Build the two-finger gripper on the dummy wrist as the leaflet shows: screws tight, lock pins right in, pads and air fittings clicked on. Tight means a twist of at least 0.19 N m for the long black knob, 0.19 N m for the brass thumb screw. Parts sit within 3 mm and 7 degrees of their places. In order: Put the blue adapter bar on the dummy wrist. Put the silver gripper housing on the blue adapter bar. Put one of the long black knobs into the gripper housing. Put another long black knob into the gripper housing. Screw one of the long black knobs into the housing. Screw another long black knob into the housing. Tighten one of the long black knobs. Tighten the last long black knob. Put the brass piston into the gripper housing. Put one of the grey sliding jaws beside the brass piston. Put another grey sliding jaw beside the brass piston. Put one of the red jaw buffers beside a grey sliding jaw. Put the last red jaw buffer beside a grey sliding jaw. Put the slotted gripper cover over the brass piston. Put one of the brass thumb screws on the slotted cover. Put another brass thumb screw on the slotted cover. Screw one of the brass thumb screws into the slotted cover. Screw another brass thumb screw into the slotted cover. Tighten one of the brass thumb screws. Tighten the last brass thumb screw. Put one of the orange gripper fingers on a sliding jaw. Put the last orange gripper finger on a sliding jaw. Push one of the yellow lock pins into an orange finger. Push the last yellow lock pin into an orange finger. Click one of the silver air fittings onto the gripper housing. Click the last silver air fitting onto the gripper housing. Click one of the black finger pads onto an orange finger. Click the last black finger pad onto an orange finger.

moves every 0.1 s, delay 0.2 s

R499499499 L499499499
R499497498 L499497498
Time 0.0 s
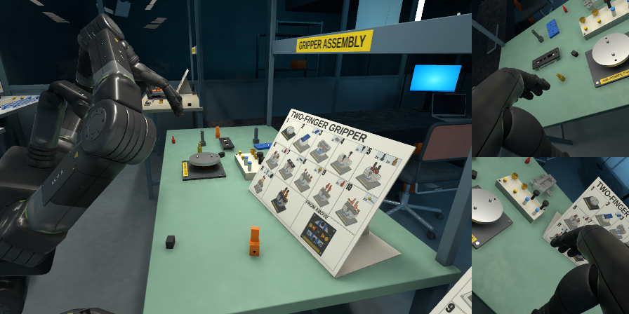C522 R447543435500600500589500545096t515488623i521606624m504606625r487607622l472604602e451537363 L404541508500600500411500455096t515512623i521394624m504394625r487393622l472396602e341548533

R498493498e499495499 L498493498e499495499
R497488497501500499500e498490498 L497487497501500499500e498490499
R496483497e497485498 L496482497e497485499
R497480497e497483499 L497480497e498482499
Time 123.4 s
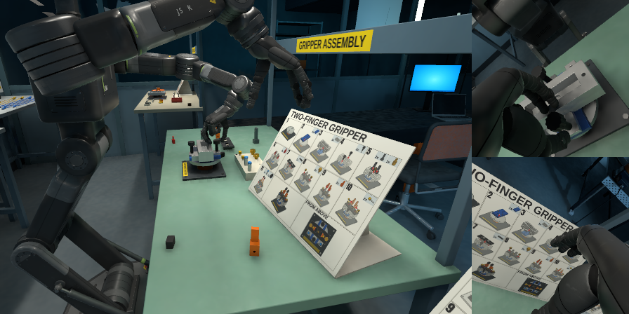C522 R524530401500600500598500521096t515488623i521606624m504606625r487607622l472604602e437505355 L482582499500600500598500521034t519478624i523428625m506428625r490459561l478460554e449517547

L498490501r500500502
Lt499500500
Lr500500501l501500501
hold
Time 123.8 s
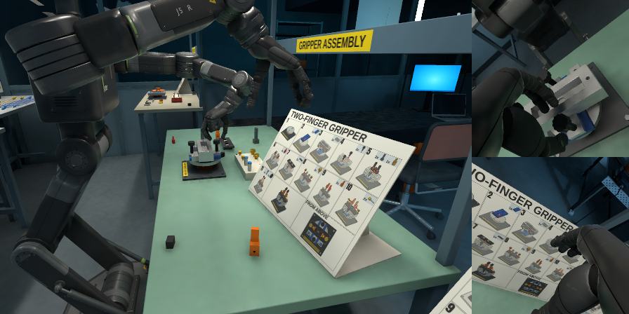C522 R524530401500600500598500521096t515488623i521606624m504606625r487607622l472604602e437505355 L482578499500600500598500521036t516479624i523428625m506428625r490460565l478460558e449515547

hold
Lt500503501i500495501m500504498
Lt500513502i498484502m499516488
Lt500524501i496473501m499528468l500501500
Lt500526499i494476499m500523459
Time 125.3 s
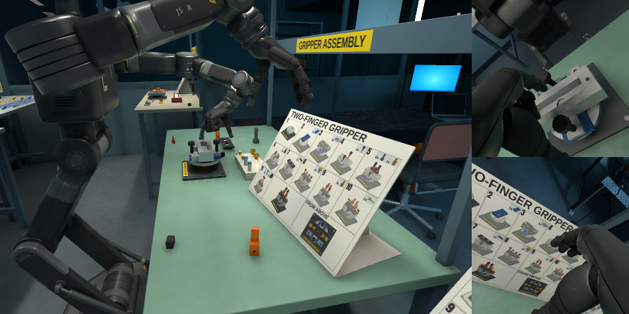C522 R524530401500600500598500521096t515488623i521606624m504606625r487607622l472604602e437505355 L482578499500600500598500521071t515512623i516395624m506456575r490460566l479461559e449515548

L484493534496486499500t500492501i499514501e487494551
L479497542495479498500t500488501i499516501e476495566
L476500548494473497500t500487501i500512500e465498575
L475502550493471497500i500512500e457503573
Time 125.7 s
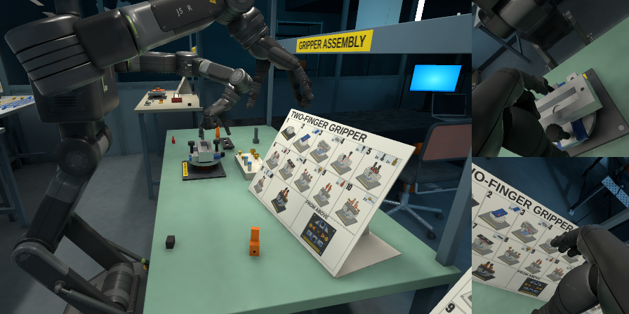C522 R524530400500600500598500521096t515488623i521606624m504606625r487607622l472604602e437505355 L479576505501600498596500529065t515510624i515403625m506456574r490460566l479461559e446514558

L474504551493471496500i500513500e448504570
L474506549494471496500t500497498i500512500e442504562
L474511549494471495500t500493499i500512500e437505555
L476518546495471495500t500490500i500505500e437507545
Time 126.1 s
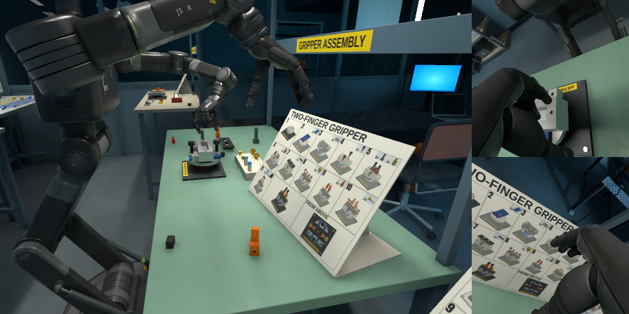C522 R524530401500600500598500521096t515488623i521606624m504606625r487607622l472604602e437505355 L470577524508599491578499562043t515496625i515420625m506456574r490460566l479461559e430514587

L479526539496472495500t500489500i500505500e442510534
L484531529497475495500t500489500i500503500e453510523
L489532518498482496500t500489500e469510513
L494527510499489497500t500500499e483509506
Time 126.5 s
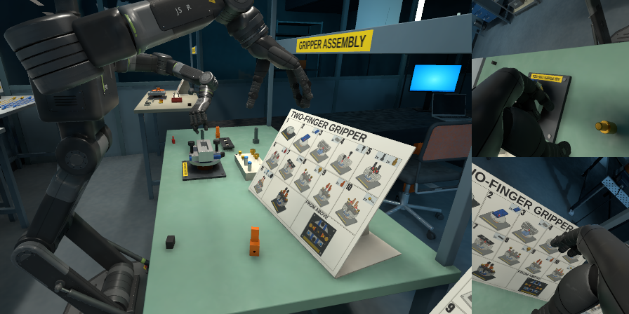C522 R524529401500600500598500521096t515488623i521606624m504606625r487607622l472604602e437505355 L460585543520598490544500590027t515485625i515430625m506456574r490460566l479461559e401517607

L498516503499495498500t500493499i501510498m500500499r500499499e493506502
L500506501t500498500i500501500m499500500r500499500
Lt500496500m500500501r500500501
Li500498500m500500501r500500501
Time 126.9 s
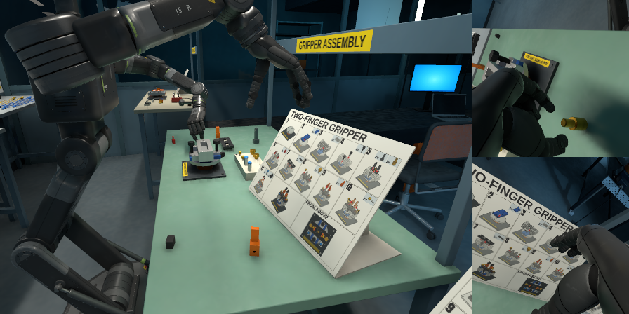C522 R524529401500600500598500521096t515488623i521606624m504606625r487607622l472604602e437505355 L458594546525597492531500595020t515480624i515434625m506456574r490460566l479461559e396520609

Lt501488498i502511497m500500498r500500499l500499499
L499503500t500499500i499500500m500500499r499500500l500500501
L499510500t500493499i500505499m500500498r500500499l500500499
L499515500t499502501i498496502m500500501r500500501l500500501
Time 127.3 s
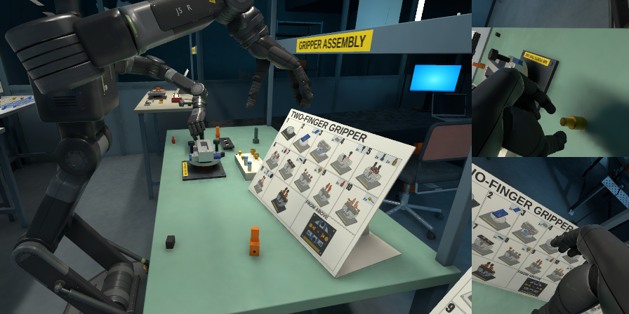C522 R524530401500600500598500521096t515488623i521606624m504606625r487607622l472604602e438505355 L459595546525596492531500595008t516471623i517440624m506456573r490460565l479461559e396520609

L499513501t500498501i500499501
L499508501t500501501i500499501
Lt500494499i501506499m500500499r500500498l501500499
L499500500t500498500i500502500m500500501r500500499l501500500
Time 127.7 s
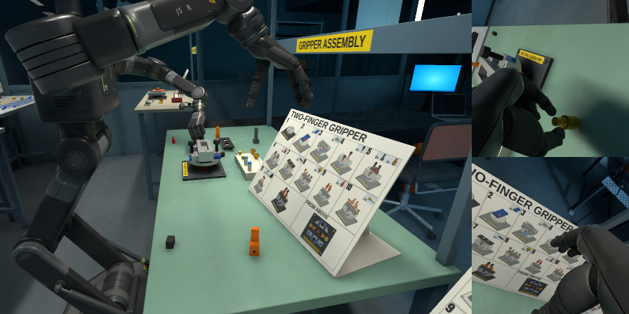C522 R524530401500600500598500521096t515488623i521606624m504606625r487607622l472604602e437505355 L459599546525596492531500595009t515471624i515437625m506457574r490460566l478461559e397522608

Lt500499500i500499500r500500501
Lt500497501i500503501m500500501r500500501
hold
Lt500495500i500505500
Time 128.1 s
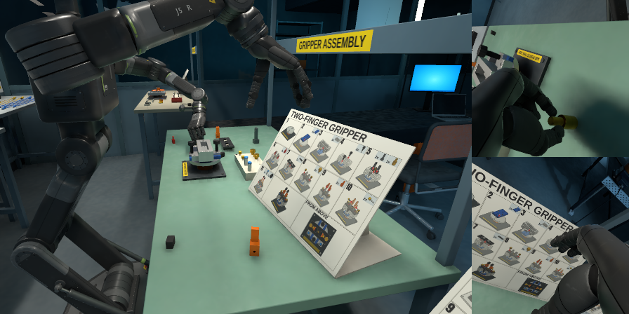C522 R524530401500600500598500521096t515488623i521606624m504606625r487607622l472604602e437505355 L459601546525596492531500595005t515468624i516439625m506457575r490460566l479461559e397522608

Lt500498499
Lt500494498i501507498m500500499r500500499l500500499
Lt501490497i502511496m500500497r500500497l500500497
Lt501487496i502513495
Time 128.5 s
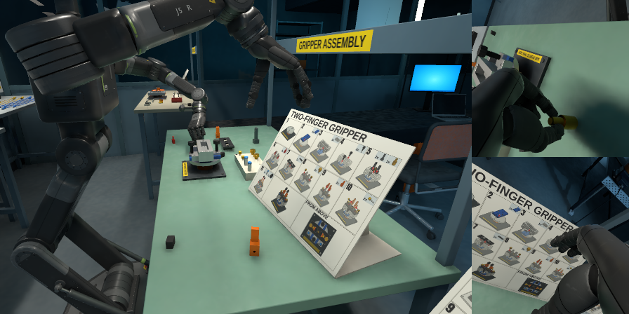C522 R524530401500600500598500521096t515488623i521606624m504606625r487607622l472604602e437505355 L459600546525596492531500595002t515466625i516442626m506457574r490460566l479461560e397522608

Lm500500497r500500497
L499498500m500500497r500500497l501499498
L499496500i502511496m500500497l501499498
L499493500m500500497r500500497l501499498
L499492500m500500497r500500497l500500498
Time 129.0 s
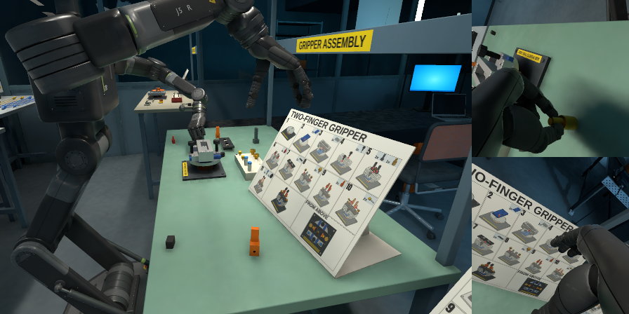C522 R524530401500600500598500521096t515488623i521606624m504606625r487607622l472604602e437505355 L459601546525596492531500595000t515465624i516443625m506456571r490460562l479460556e397522608

L499490501
L499486501m500500497r500499497l500500498
L499487500
L499492500m500500497l500499498
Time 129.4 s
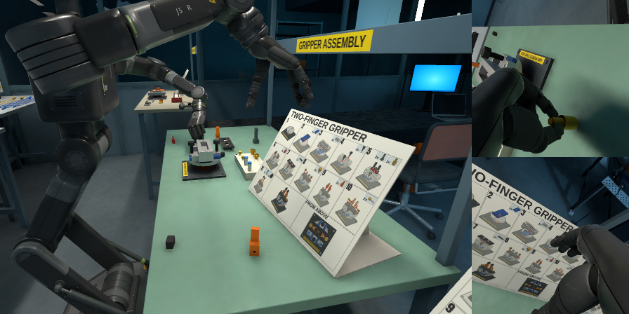C522 R524530401500600500598500521096t515488623i521606624m504606625r487607622l472604602e437505355 L459598546525596492531500595000t515465624i516443625m506456567r490460559l479460554e396521608

L499497500
Lm500499498r499499499
hold
L499497500500499500500
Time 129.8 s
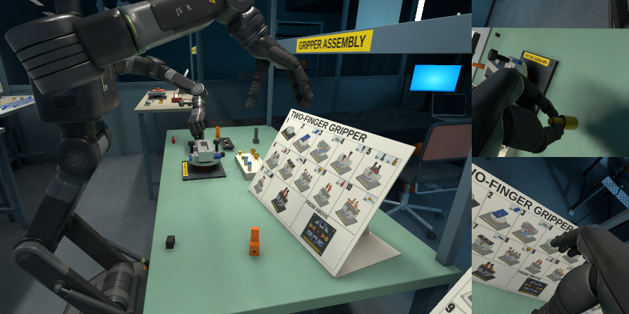C522 R524530401500600500598500521096t515488623i521606624m504606625r487607622l472604602e437505355 L458595546525596492531500595000t515465624i516443625m506456564r490459557l478459552e396520609

L499487499500497500500r500498499l500499500
L500475497500493500500e495487503
L501461491500487500500
L503454483500480500500
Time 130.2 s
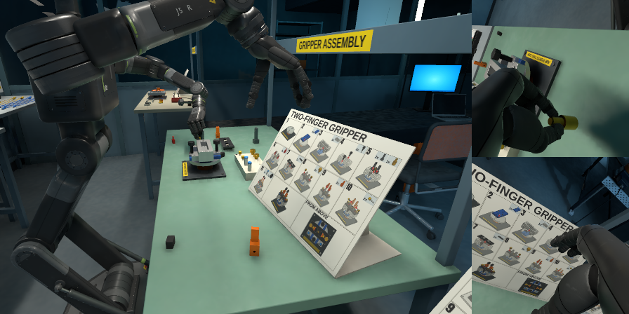C522 R524530401500600500598500521096t515488623i521606624m504606625r487607622l472604602e437505355 L459592546525597492529500596001t515465624i516443625m506455563r490457556l478458551e395520609

L505455469500476500500
L508461459500474500500
L509473452500475500500e528481490
L510482450499475500500
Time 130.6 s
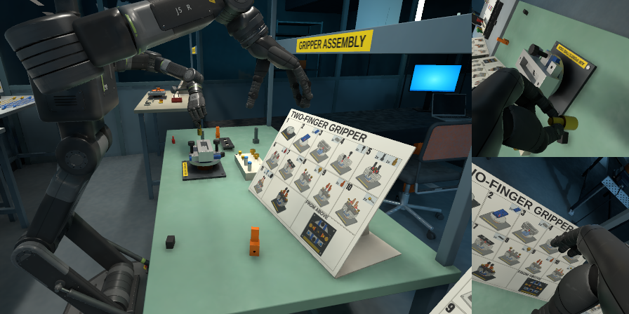C522 R524529401500600500598500521096t515488623i521606624m504606625r487607622l472604602e437505355 L461576538526597500502500600001t515465624i516443625m506455563r490457556l478458551e393513610

Re500499500 L510490448499476500500e542495480
Re501499500 L510494447499475500500e547509474
L511498447499475500500
L511500448499475499500
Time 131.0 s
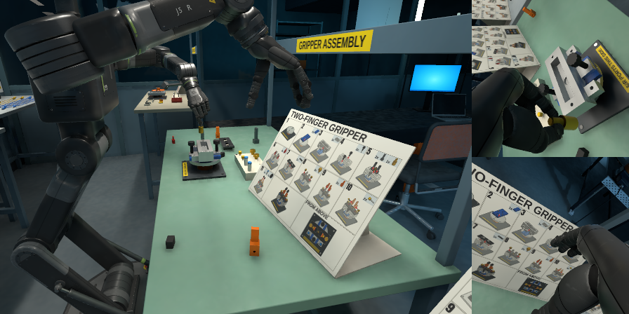C522 R524530401500600500598500521096t515488623i521606624m504606625r487607622l472604602e437504355 L466570516524597509466499594001t515465624i516443625m506455563r490457556l478458551e411508602

L510506455499479499500
L507512466499484499500
L504513481499490499500
L500508493
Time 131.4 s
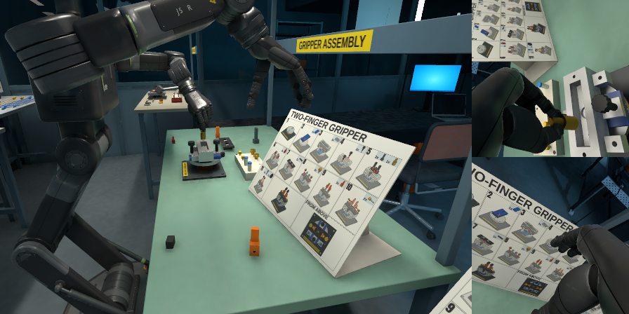C522 R524530400500600500598500521096t515488623i521606624m504606625r487607622l472604602e437505355 L470571500521597514443501582001t515465624i516443625m506455563r490457556l478458551e426513591

hold
hold
hold
hold
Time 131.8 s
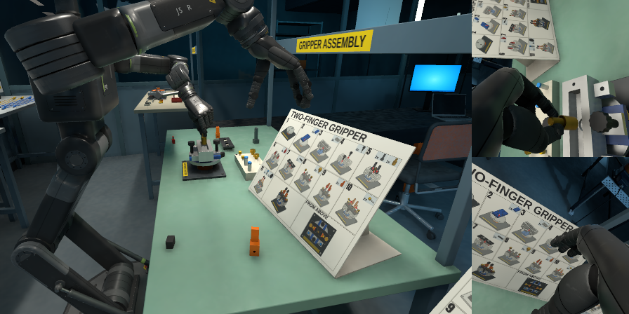C522 R524530401500600500598500521096t515488623i521606624m504606625r487607622l472604602e437505355 L471574496521597515438502579001t515465624i516443625m506455563r490457556l478458551e430518586

L499499500
hold
L499500501
hold
hold
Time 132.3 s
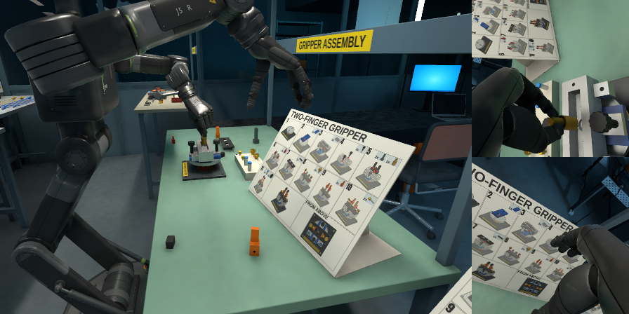C522 R524530400500600500598500521096t515488623i521606624m504606625r487607622l472604602e437505355 L471574496521597515438502579001t515465624i516443625m506455563r490457556l478458551e430518586

hold
L498499501500501500500
L498500501500502500500
L498504501t502487496
L499509501
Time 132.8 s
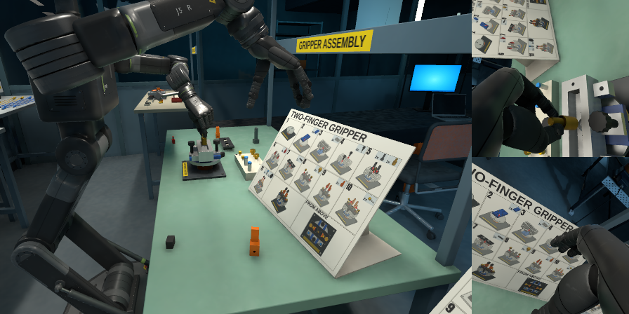C522 R524530401500600500598500521096t515488623i521606624m504606625r487607622l472604602e437505355 L471574496521597515439502579001t515465624i516443625m506455563r490457556l478458551e430518586

L499511501
L499511501
L499508501
L498506501
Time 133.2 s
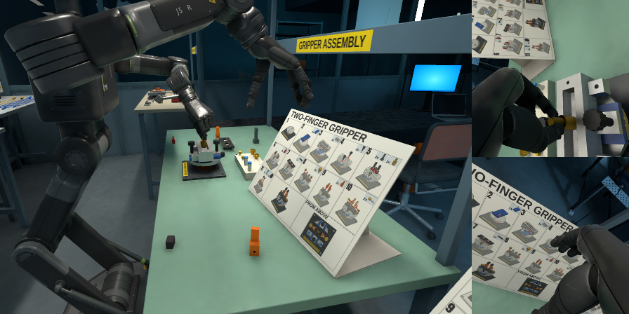C522 R524530401500600500598500521096t515488623i521606624m504606625r487607622l472604602e437505355 L470578496521597514440501580001t516465624i516443626m506455563r490457556l478458551e430520586

L499504501
L499504501
L499503501e501499499
L498502500
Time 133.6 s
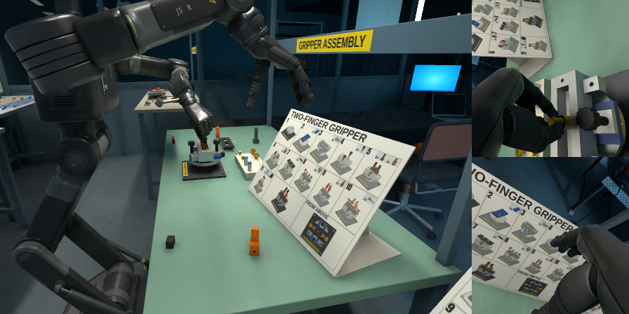C522 R524530401500600500598500521096t515488623i521606624m504606625r487607622l472604602e437505355 L470581496521597514440501580001t516465624i516443626m506455563r490457556l478458551e430522586

hold
L499500501
L499499501
hold
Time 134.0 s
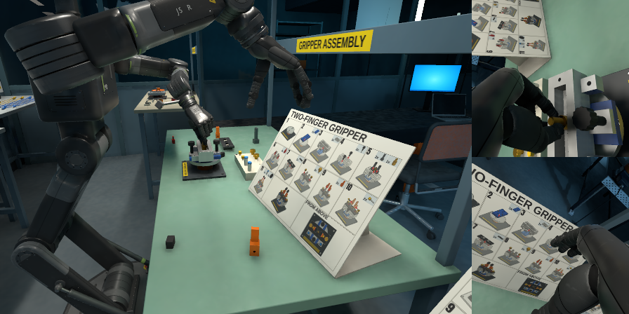C522 R524530401500600500598500521096t515488623i521606624m504606625r487607622l472604602e437504355 L470582496521597514440501580001t516465624i516443626m506455563r490457556l478458551e430522585

hold
L499499501500501500500t501494498i501506498
Lt500499500i500501500
Lt500501500i500499500
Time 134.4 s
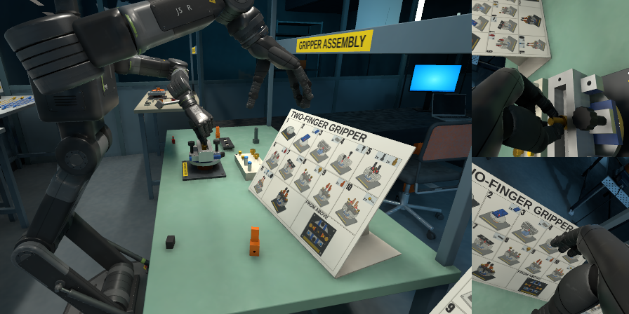C522 R524530401500600500598500521096t515488623i521606624m504606625r487607622l472604602e437505355 L470582496521597514440501580001t516465624i516443626m506455563r490457556l478458551e430522585

Lt500502500i500498500
Lt500502500i500498500
L499498501t500503500i499497500
L499489503t500506500i499493500m500502503r500502504l501502502
L498480508499501500500t500504500m500502505r500501503l500501503
L496474521499503501500m500501508r500502507l501502505
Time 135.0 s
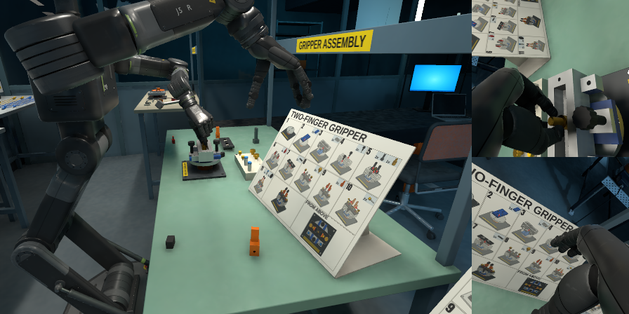C522 R524530401500600500598500521096t515488623i521606624m504606625r487607622l472604602e437505355 L470582496521597514440501580006t515469625i516440626m506455563r490457556l478458551e430521586

L494476535498504503500i500499500r500501504l500501503
L493481547498505504500t500503500i500497500m500500504r500500504
L493489554497506505500m500500502r500500502l500500502
L492496558497506505500m500500502r500500502
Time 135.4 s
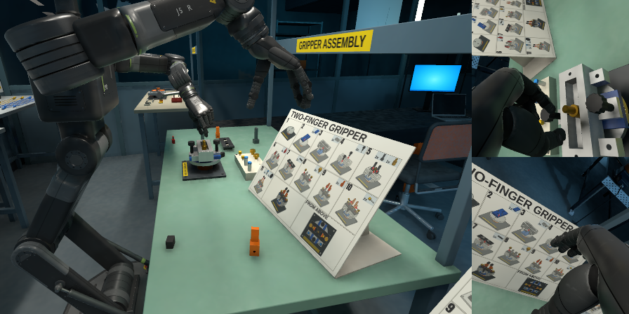C522 R524530400500600500598500521096t515488623i521606624m504606625r487607622l472604602e437504355 L469574503520597513443501582011t515472625i515434626m507457570r490459562l478460556e424516593

L492501558497506505500m500500502r500500502
L492504557498506505500r500500502l500500502e455494522
L493505557498507506500r500501501e460495517
L493505557498507506500r500501501
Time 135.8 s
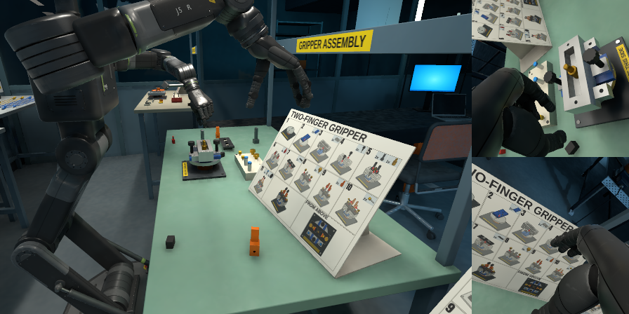C522 R524529401500600500598500521096t515488623i521606624m504606625r487607622l472604602e437505355 L466572525515599507450501586015t515475625i515431626m507457573r490459564l478460558e404511606

L492507557498507505500l501501501
L492508556499506505500
L492511555499506505500
L493515551499506505500
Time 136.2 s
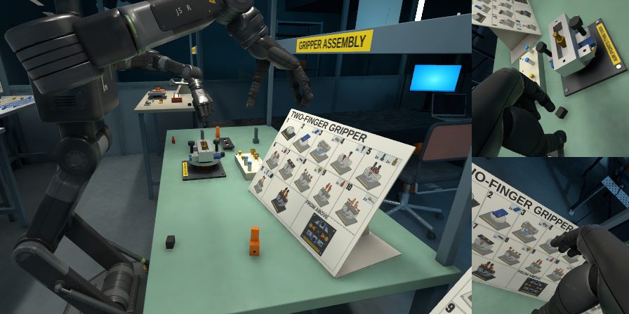C522 R524530401500600500598500521096t515488623i521606624m504606625r487607622l472604602e437505355 L463574547509600503457501590016t515475625i515431626m507457574r490460566l478461559e389510612

L494519545499506505500
L496522532500505504500
L497523519500503502500
L498515508
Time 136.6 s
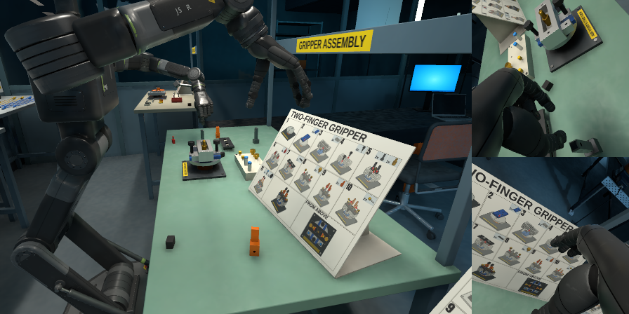C522 R524529401500600500598500521096t515488623i521606624m504606625r487607622l472604602e437505355 L460580567502600501464500593016t515475625i515431626m507457574r490460566l479461560e382513613

L499506503
hold
hold
hold
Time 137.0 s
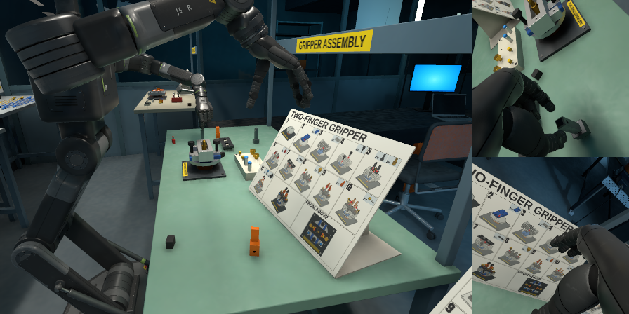C522 R524529401500600500598500521096t515488623i521606624m504606625r487607622l472604602e437505355 L459586572500600500467500594016t515475625i515431626m507457574r490460566l479461560e383515613

hold
hold
L500498499
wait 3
L499510501e505500499
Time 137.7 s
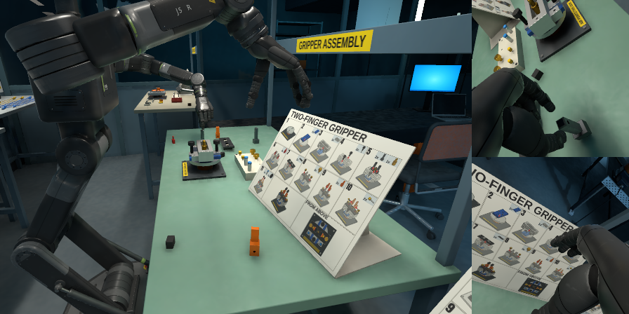C522 R524529401500600500598500521096t515488623i521606624m504606625r487607622l472604602e437505355 L459586572500600501467500594016t515475625i515431626m507457574r490460566l479461560e383515613

L499520501499501500500
L498523501
L499520500t500497500i500504500
L499514500500500500500t500496499i500505499
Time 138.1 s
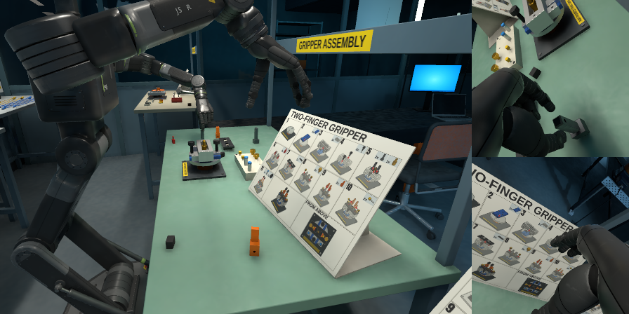C522 R524529401500600500598500521096t515488623i521606624m504606625r487607622l472604602e437505355 L459590572500600500467500594016t515475625i515431626m507457574r490460566l479461560e384515612

L499510500t501491498i501510498m500499499r500500498l500499498
L499505500t500499500i500502500m500499501r499500500l500499500
Lt500495499i500506499m500500499r500500499l500500499
Lt500490498i501510497m500500497r500500497l500500498
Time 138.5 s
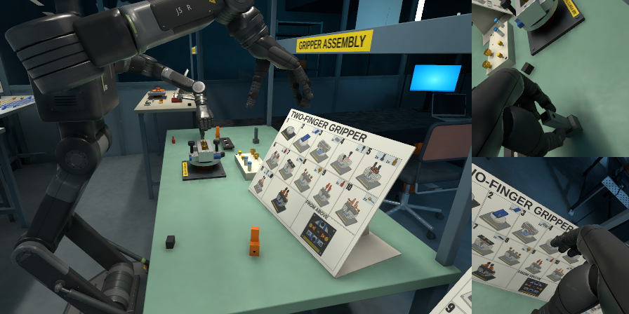C522 R524530401500600500598500521096t515488623i521606624m504606625r487607622l472604602e437505355 L459596572500600500468500595009t515470624i516436625m507457574r490460566l479461559e386518612

Lt501488497i502512496l501500497
Lt501488496i502512495m500500497r500500497
L499498500t501488496i502513496m500500497r500500497l501499498
L499496500t501487496m500500497l501499498
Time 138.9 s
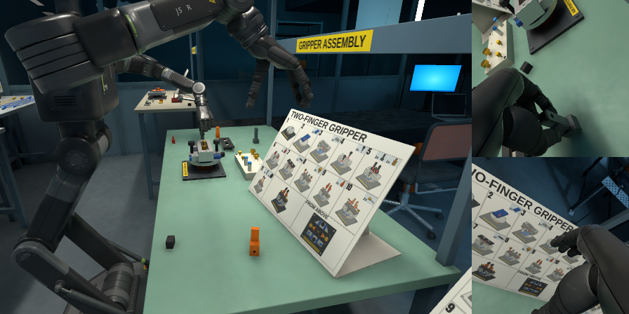C522 R524530401500600500598500521096t515488623i521606624m504606625r487607622l472604602e437505355 L459597572500600500468500595002t516466623i516441624m507456571r490460563l479460557e386518612

L499493500m500500497r500500497l500500498
L499487500t501486496i502514495m500500497r500499497l500500498
L499482500m500500497l500500498
L499476500
